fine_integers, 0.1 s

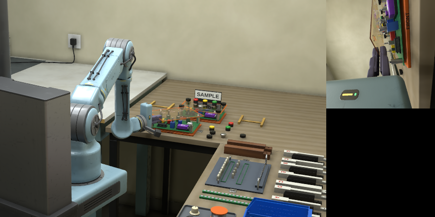R 680 83 63, 96 -28 0, 0 0 -100, 3. Base. Camera -1161 -1027 775, 82 49 -30, 52 -85 4
68031,8340,6274,-10616,14139,-14178,324,0,0,0

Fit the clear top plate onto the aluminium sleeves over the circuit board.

68036,8357,5957,-10548,14181,-14107,0,15,7,0
